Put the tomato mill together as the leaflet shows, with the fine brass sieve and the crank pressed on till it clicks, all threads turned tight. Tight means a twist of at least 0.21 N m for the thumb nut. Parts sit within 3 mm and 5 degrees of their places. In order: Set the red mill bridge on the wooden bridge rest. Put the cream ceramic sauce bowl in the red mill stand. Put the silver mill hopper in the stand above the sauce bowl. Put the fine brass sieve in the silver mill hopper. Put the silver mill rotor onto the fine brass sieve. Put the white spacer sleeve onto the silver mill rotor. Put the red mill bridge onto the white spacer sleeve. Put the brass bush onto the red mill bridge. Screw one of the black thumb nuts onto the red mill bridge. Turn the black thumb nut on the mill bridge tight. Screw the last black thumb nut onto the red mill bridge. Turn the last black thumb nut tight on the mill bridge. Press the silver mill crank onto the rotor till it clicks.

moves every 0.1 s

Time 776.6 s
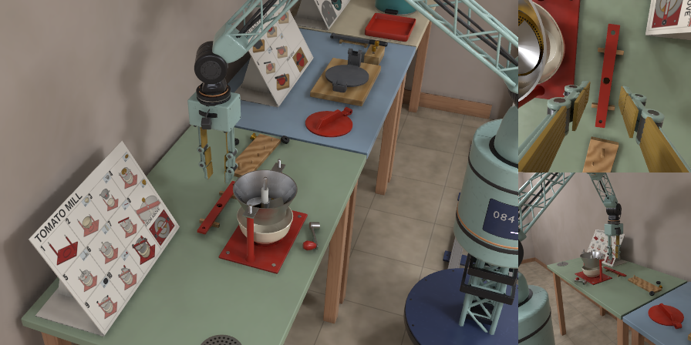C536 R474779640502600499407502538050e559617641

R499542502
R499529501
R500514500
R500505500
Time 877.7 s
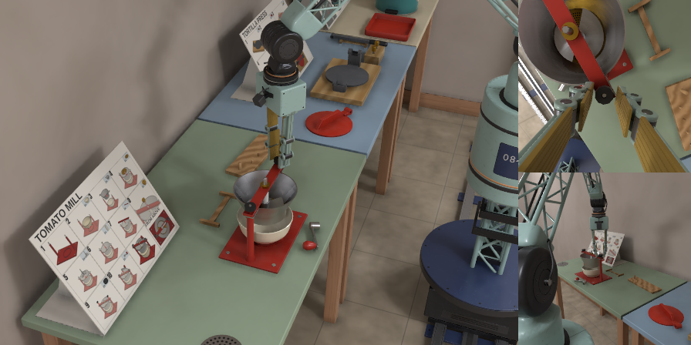C536 R516763637500600500440500580038e603606670

R500500500500459499500
R500500500500460500500
R500500500500460500500
R500500500500459500500
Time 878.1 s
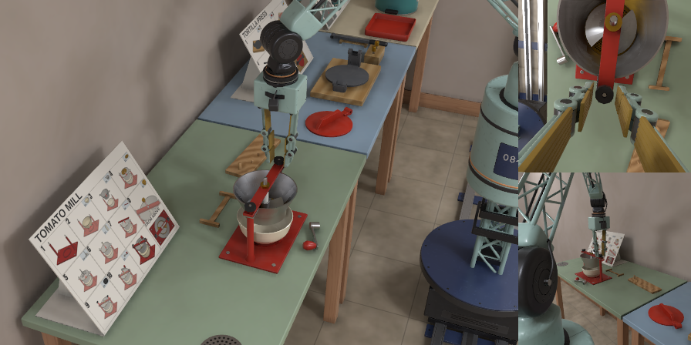C536 R516763637500600501405500532038e603606669

R500500500500459500500
R500500500500459500500
R500499500499460500500
R500500500499460500500
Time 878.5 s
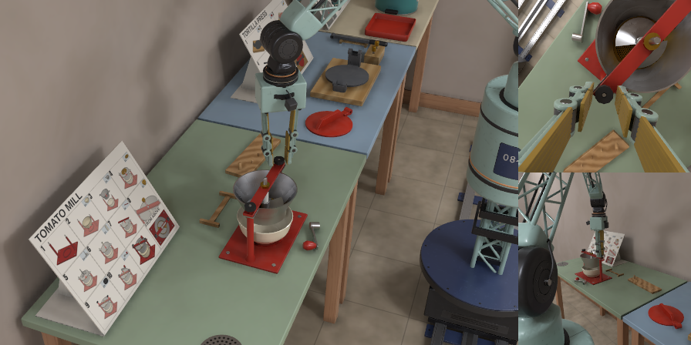C536 R516763637500600500404500472038e603606670

R500500500500459500500
R500500500500459500500
R500500500500459500500
R500500500500459500500
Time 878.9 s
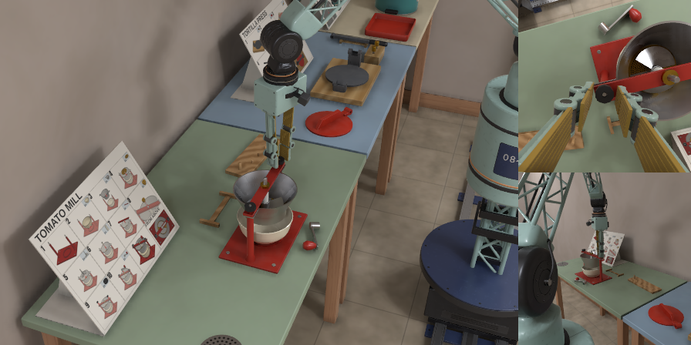C536 R516763637500600500437500422038e603606670

R500500499500459500500
R500500500500460500500
R500500500500460500500
R500500500500461500500
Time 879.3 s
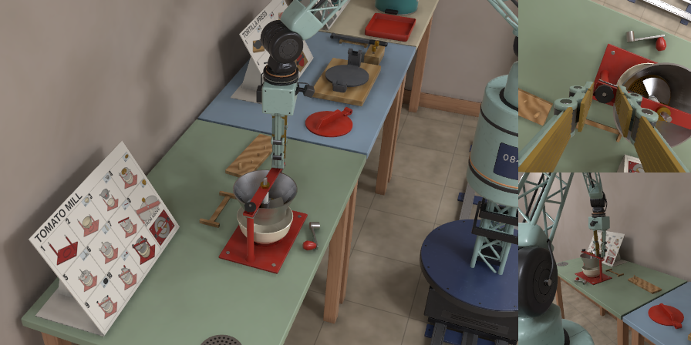C536 R516763637500600500492500400038e603606670

R500500500500474500500
R500500500
R500500500500499500500
R500500500500500500479
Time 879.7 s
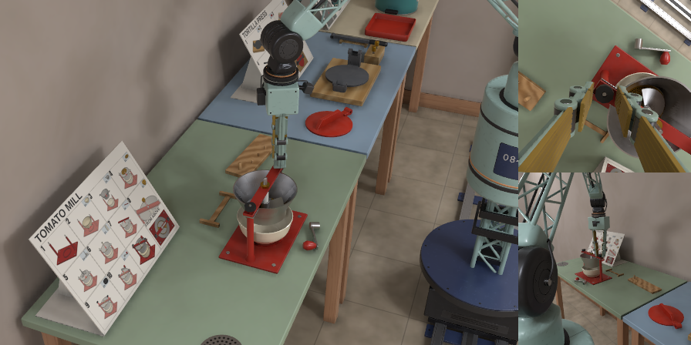C536 R516763637500600500508500400038e603606670

R500500500
hold
hold
hold
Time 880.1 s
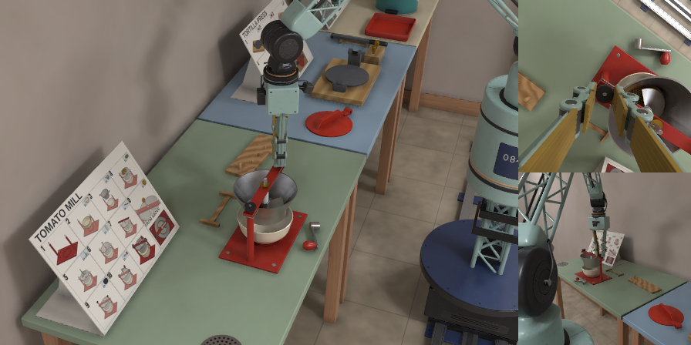C536 R516763637500600500508500400028e603606670

hold
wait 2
R500500500500517500500
R500500500500534500500
R500500500500541500500
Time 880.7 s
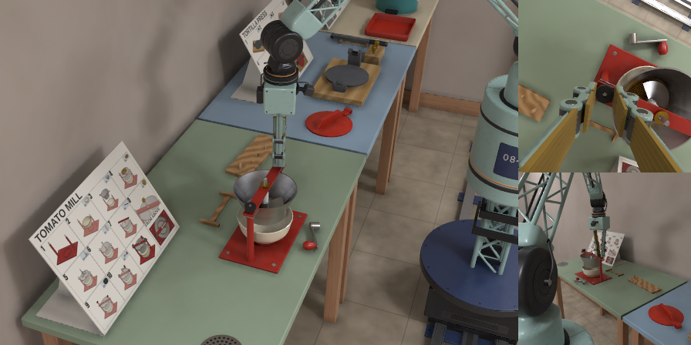C536 R516763637500600500484500401028e603606670

R500500499500541500500
R500500499500541500500
R500500499500541500500
R500500499500540500500
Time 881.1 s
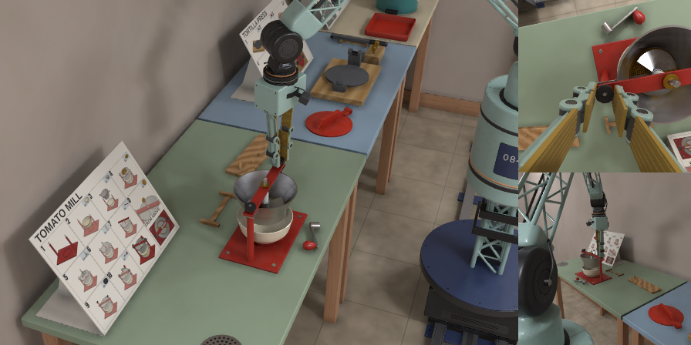C536 R516763637500600500430500428028e603606670

R500500499500540500500
R500500499500541500500
R499500499500541500500
R499500499500541500500
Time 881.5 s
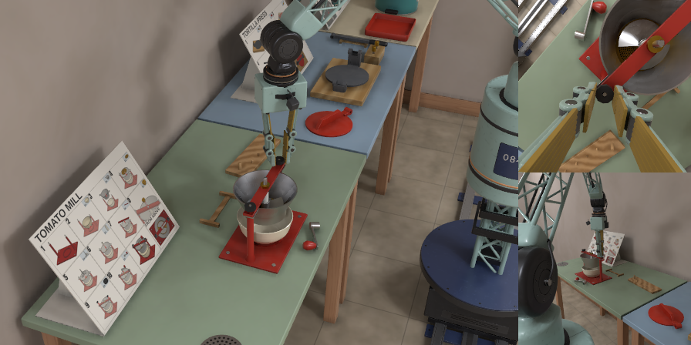C536 R516763637500600500402500481028e603606670

R499500499500541500500
R499500499500541500500
R499500499500541500500
R499500499500540501500
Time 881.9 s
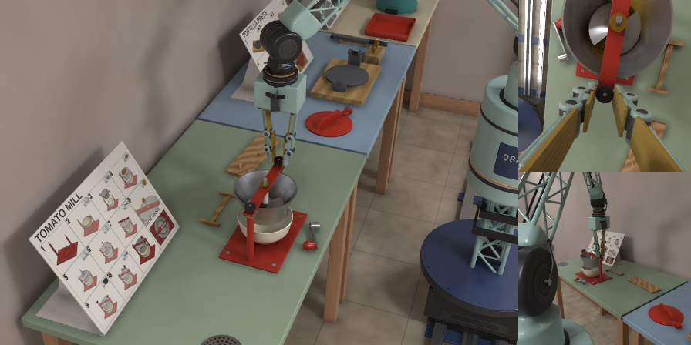C536 R516763637501600501408501540028e603607669

R499500499500540501500
R499500499500541501500
R499500499500541501500
R499500499500541501500
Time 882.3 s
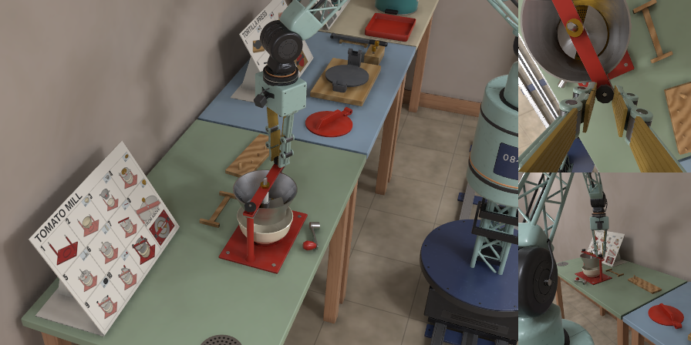C536 R516763637501600500447500585028e603606670

R499500499500541500500
R499500499500541500500
R499500499500540500500
R499500499500541501500
